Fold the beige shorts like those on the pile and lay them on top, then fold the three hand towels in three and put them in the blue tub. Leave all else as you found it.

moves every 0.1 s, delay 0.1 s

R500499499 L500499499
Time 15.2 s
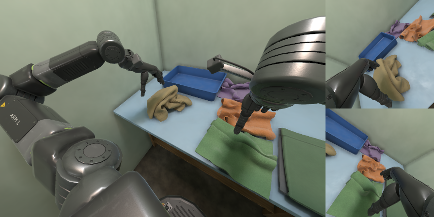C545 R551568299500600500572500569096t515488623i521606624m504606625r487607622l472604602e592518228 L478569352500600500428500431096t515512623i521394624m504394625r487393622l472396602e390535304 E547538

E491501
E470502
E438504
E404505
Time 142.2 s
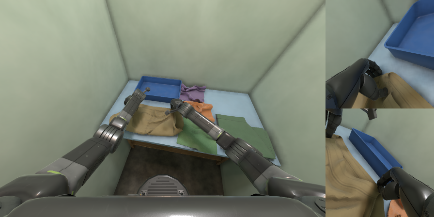C550 R518658377493597525475474593000t511551620i521552624m504558627r488550622l472551609e579613282 L441663389495600504578507438045t516484624i521424625m504424625r487423622l472422610e443606294 E500550

L492500502499500499500t499497500
L493500501t499497500
L493500501
L495500501t499497500
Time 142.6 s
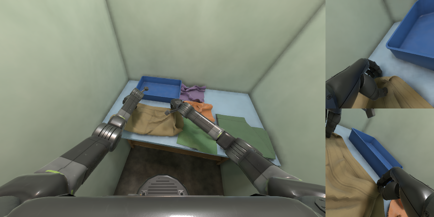C550 R518658377493597525475474593000t511551620i521552624m504558627r488550622l472551609e579613282 L438663390496600503578505438045t516483624i521424625m504424625r487423622l472422610e442605295 E500550

L496500500
hold
Lt499497500
hold
Lt499496500
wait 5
Lt500495499i500501500m500502500r500502500
Lt500496499m500501500r500506500l500505500
Lt500492499i500503500m500502500
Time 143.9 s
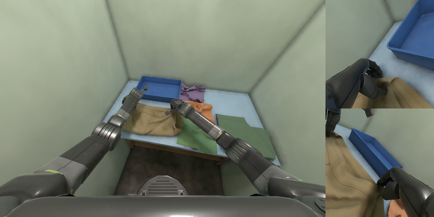C550 R518658377493597525475474593000t511551620i521552624m504558627r488550622l472551609e579613282 L437663390496600503579505438043t515482625i521424625m504424625r487423622l472422610e442604296 E500550

Lt500500501i500499500m500501500r500501500l500502500
L500500499t500495500i500502500m500502500r500502500l500503500
Lt500499500i500501500m500501500r500500499l500501500
L500501499t500497499i500501500r500503500l500503500
Lt501488497i500505499m500503499r500503500l500502500
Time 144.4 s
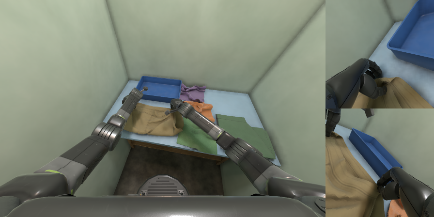C550 R518658377493597525475474593000t511551620i521552624m504558627r488550622l472551609e579613282 L437663390496600503579505438038t515480624i521426625m504427625r487429621l472427610e442604296 E500550

L499501499500500500500t500498500i500503500m500502500r500499500l500499500
L499500499t500494499r500502500l500502500
Lt499503501i500498501r500501500l500501500
L500500499i500500501l500502500
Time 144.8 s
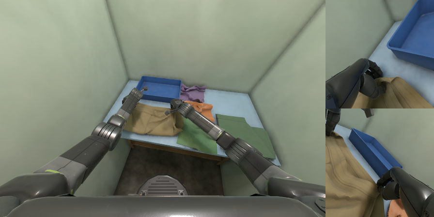C550 R518658377493597525475474593000t511551620i521552624m504558627r488550622l472551609e579613282 L437663390496600503579505438031t515475624i521429625m504429625r487430622l472428610e442604296 E500550

Lt500494499i500504499m500502499r500503500l500503500
Lt500501501i500502500m500501500r500499500l500500499
Lt500497500i500503500r500502500l500502500
Lt501490498i500506499m500503500r500502500l500502500
L500501499t500498500i500503500m500503500r500501500l500501500
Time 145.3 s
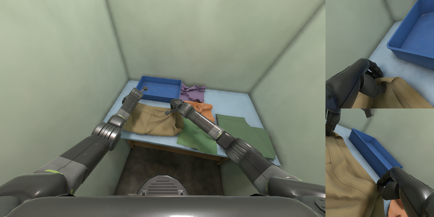C550 R518658377493597525475474593000t511551620i521552624m504558627r488550622l472551609e579613282 L437663390496600503579505438029t515474624i521431625m504430625r487432622l472431609e442604296 E500550

Lt500498500m500501500r500503500l500503500
Lt500493499i500503500m500502500r500503500l500503500
Lt500501501i500501500m500502500r500501500l500499500
Lt500496499i500503499r500503500l500503500
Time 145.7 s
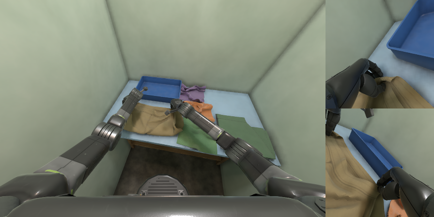C550 R518658377493597525475474593000t511551620i521552624m504558627r488550622l472551609e579613282 L437663390496600503579505438020t515470623i521436625m504433625r487436622l472434609e442604296 E500550

Lt500502501i500498501m500500501r500498500l500498500
L499501499i500500501m500501501r500501500l500502500
Lt500501500i500499500m499500500r500502500l500503500
Lt500493499i500504499m500503499r500505500l500505500
Lt500501500i500501499m500501499r500501500l500501500
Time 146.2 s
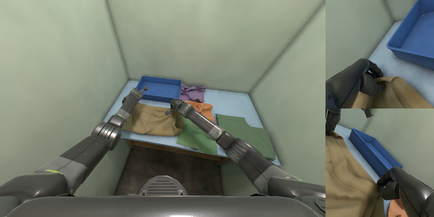C550 R518658377493597525475474593000t511551620i521552624m504558627r488550622l472551609e579613282 L437663390496600503579505438020t515470624i521436625m504434625r487437622l472436609e442604296 E500550

Lt500494499i500504499m500503499r500503500l500503500
Lt501489497i500506499m500503499l500502500
Lt501485495i500508498m500504499
L500501499t501487496
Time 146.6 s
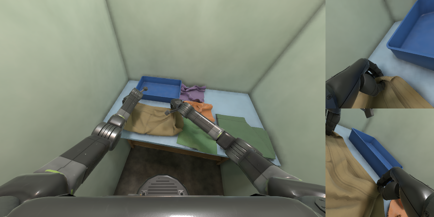C550 R518658377493597525475474593000t511551620i521552624m504558627r488550622l472551609e579613282 L437663390496600503579505438010t516465623i521441624m504438624r487441622l472439609e442604296 E500550

Lt499506502i500496501m500498501r500498500l500497500
L500499499t500504502i500497501m500498501r500501500l500501500
Li500498501m500499501r500502500
L500501499t500506502i500497501m500500501r500498500l500499500
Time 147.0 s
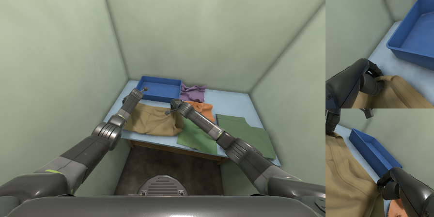C550 R518658377494597525475474593000t511551620i521552624m504558627r488550622l472551609e579613282 L437664390496600503579505438009t515463623i521440624m504437625r487441622l472439609e442604296 E500550

Lt499505502i500499501r500498500l500498500
Lt500502501r500501500l500501500
L500502498t501495499i500504499m500502499l500503500
Lt500502501i500501500m500502500r500499500l500500499
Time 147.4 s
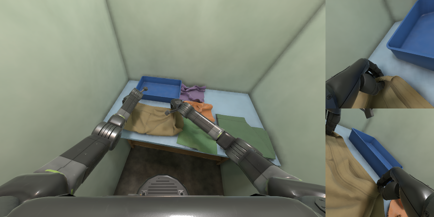C550 R518658377494597525475474593000t511551620i521552624m504558627r488550622l472551609e579613282 L437664390496600503579505438010t515464623i521439625m504438626r487441622l472439609e442604296 E500550

Lt500499500i500502499m500502499r500503500l500502500
Lt501489497i500506498m500504499l500502500
L500501498t503479491i499512495m500506497
Lt504473487i499515494m501508497l500502500
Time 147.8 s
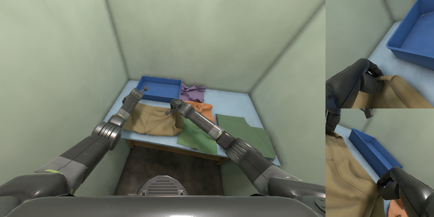C550 R518658377493597525475474593000t511551620i521552624m504558627r488550622l472551609e579613282 L437664390496600503579505438003t515460623i521443624m504441624r487444622l472441609e442604296 E500550

Lt504475487r500501500l500502500
L499501499
Lt504475487i500516494m500505498r500502500
Lm500506498l500501500
L499501499
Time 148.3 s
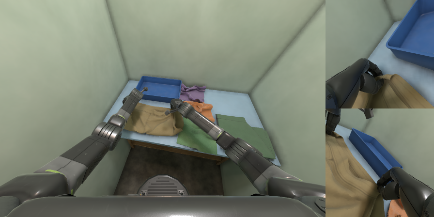C550 R517658377493597525475474593000t511551620i521552624m504558627r488550622l472551609e579613282 L437664390496600503579505438000t516457622i522443625m505444624r487446622l473444609e442604296 E500550

Lt503475487i497517493r500501500l500501500
Lm500507497r500501500l500501500
Lt503474487
Lr500501500l500501500
hold
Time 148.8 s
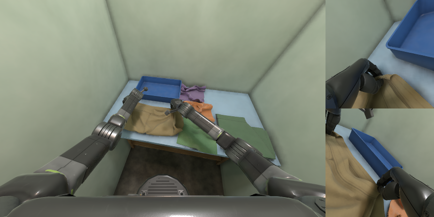C550 R517658377493597525475474593000t511551620i521552624m504558627r488550622l472551609e579613282 L437664390496600503579505438000t514457622i519442625m504444624r487447622l473445609e442604296 E500550

R500496498 L499498498i501518493
R499491497501500500500 L500492496501501502500
R499484495502500500500 L501482495503503503500l500501500
R498475493503500501500 L503471494505506505500i497518492m500507497r500501500
R499469492504500501500 L503463493506507507500t503475487
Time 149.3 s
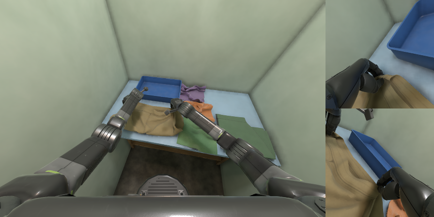C550 R517655376493596526475473593000t511551620i521552624m504558627r488550622l472551609e580613281 L438661389494600504577507437000t516456622i523443625m504444624r487448622l473446609e441606294 E500550

R499466494504500501500 L504461494507508508500i497519492
R499467496505500501500 L504461495508508508500
R500466498506500502500 L503462497508509508500m501508497
R501465497507500502500 L502462497509509508500
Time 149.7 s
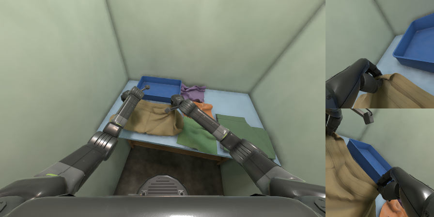C550 R517643374492595532476467591000t511551620i521552624m504558627r488550622l472551609e583612281 L439647388485598515569521431000t513456622i519442625m503444624r487448622l473446609e436612288 E500550

R501463497508500502500e510495499 L502462497510509508500e483503493
R501463496509500502500 L502461496511508509500t505474487i501520492r500501500l500501500e478500495
R502463497510500502500 L502461496511508509500e478499496
R501464497509500503500 L501462496511508508500
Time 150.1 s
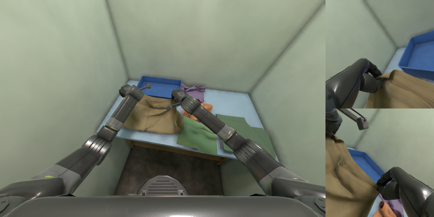C550 R517629374489590541477457587000t511550620i521552624m504558627r488550622l472551609e586611281 L439632387477593530557538427000t513456622i519442626m503445625r487449622l473447609e429613285 E500550

R502464498509500503500 L501462497510508507500i501521491m501508496
R501463498509500503500 L501462498510508506500m501509496l500501500
R501464498509500502500 L501463498510507506500
R501463499509500502500 L501462499509507505500
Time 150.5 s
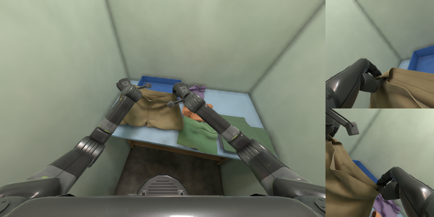C550 R518615374486584552479446581000t511550620i521552624m504558627r488550622l472551609e588610280 L440617387472585545545553428000t513455622i517441626m503445625r487449622l473447609e423613284 E500550

R502464501509500502500 L501462501509506505500t506474486r500501500e488492504
R503463504509500502500 L501462504508505504500e490490506
R503463507508500502500 L502463507508505504500e493489508
R503463509508500502500 L502463509508505503500e495489509
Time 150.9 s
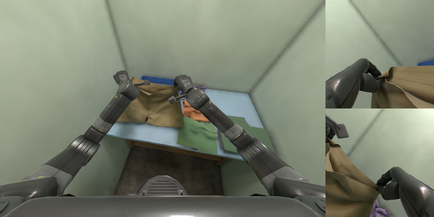C550 R518601375484577562480436574000t511550620i521552624m504558627r488550622l472551609e589609282 L440602388470576557535564432000t513455622i517441626m503445625r487450622l473448609e418610285 E500550

R503463511508500502500 L503463511508505503500
R503463511509500502500 L503463512508505503500
R504463512509500503500e501488511 L503464513507505503500
R504464513508500503500e501487512 L503464513507505503500
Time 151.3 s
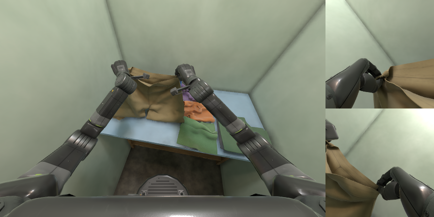C550 R519586379482569570482428567000t511550620i521552624m504558627r488550622l472551609e588605285 L441588393472569567527573437000t513455622i517441626m503445625r487450622l473448609e417606288 E500550

R504463514508500502500e499486513 L503463513507504503500
R503463513508500502500e496488513 L502464513507504503500
R503463512507500502500e496488512 L502464512507504502500
R503463511507500502500 L502464511507505502500
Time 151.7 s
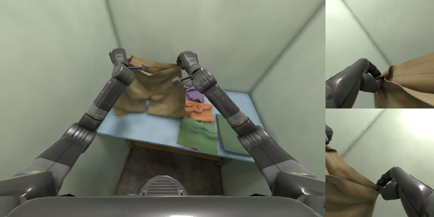C550 R521572385480561577484421559000t511550620i521552624m504558627r488550622l472551609e588600290 L442574399473561574521579442000t513455622i517441626m503445625r487450622l473448609e417600293 E500550

R503463511507500502500 L502463511507505502500
R503464511507500502500 L502464511507504502500
R503464511507500502500 L502464511507504502500e500482511
R503464511507500501500 L502464511507504502500e499481511
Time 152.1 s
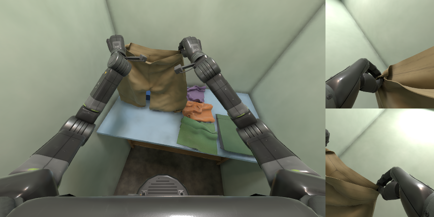C550 R522558391478553582487415551000t511550620i521552624m504558627r488550622l472551609e586595295 L443560404476554581515584449000t513455622i517441626m503445625r487450622l473448609e417594297 E500550

R503464511507500501500 L502463511507504502500
R503464511506500502500 L502464512506504501500
R503464512506500502500 L502463512506504501500
R503465511506500502500 L502465511506504501500
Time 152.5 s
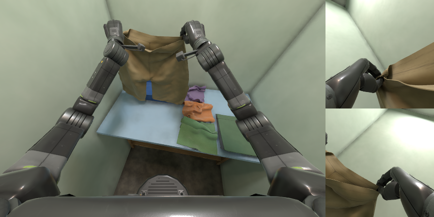C550 R523544396477545586488411544000t511550620i521552624m504558627r488550622l472551609e584589300 L444546410479546587510589455000t513455622i517441626m503445625r487450622l473448609e417587301 E500550

R502469510505500501500 L502469510506503501500
R502473508504500501500 L502474508504502501500
R502479506503500501500 L501479506503502501500
R502486503503500501500 L501485503
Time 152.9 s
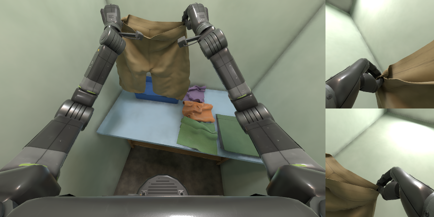C550 R523532401477539589490408538000t511550620i521552624m504558627r488550622l472551609e582583304 L445534415483539590508592461000t513455622i517441626m503445625r487450622l473448609e419580305 E500550

R501492501 L500492501502501500500
hold
hold
hold
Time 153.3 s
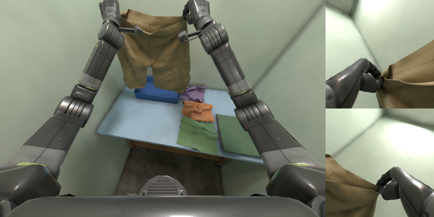C550 R524528402476537590490407536000t511550620i521552624m504558627r488550622l472551609e581581305 L445530416484537591507593463000t513455622i517441626m503445625r487450622l473448609e420578306 E500550

hold
hold
hold
R501498497 L500498497
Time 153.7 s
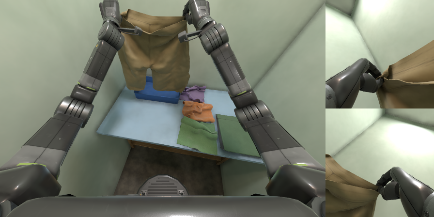C550 R524528402476537590490407536000t511550620i521552624m504558627r488550622l472551609e581581305 L445530416484537591507593463000t513455622i517441626m503445625r487450622l473448609e420578306 E500550

hold
hold
hold
hold
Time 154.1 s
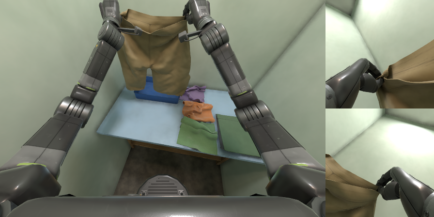C550 R524528402476537590490407536000t511550620i521552624m504558627r488550622l472551609e581581305 L445530416484537591507593463000t513455622i517441626m503445625r487450622l473448609e420578306 E500550

hold
hold
hold
hold
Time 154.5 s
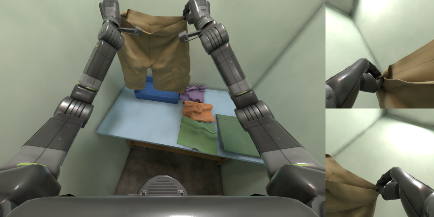C550 R524528402476537590490407536000t511550620i521552624m504558627r488550622l472551609e581581304 L445530416484537591507593463000t513455622i517441626m503445625r487450622l473448609e420578306 E500550

hold
hold
hold
hold
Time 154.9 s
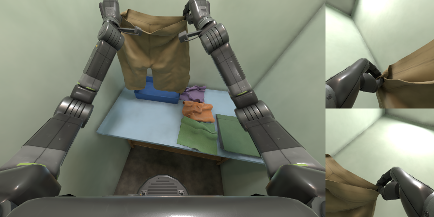C550 R524528402476537590490407536000t511550620i521552624m504558627r488550622l472551609e581581305 L445530416484537591507593463000t513455622i517441626m503445625r487450622l473448609e420578306 E500550

hold
hold
hold
hold
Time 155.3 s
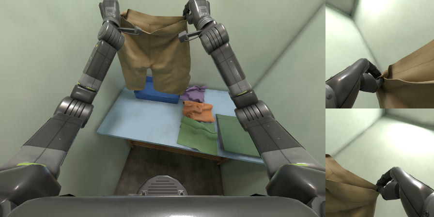C550 R524528402476537590490407536000t511550620i521552624m504558627r488550622l472551609e581581304 L445530416484537591507593463000t513455622i517441626m503445625r487450622l473448609e420578306 E500550

hold
hold
hold
hold
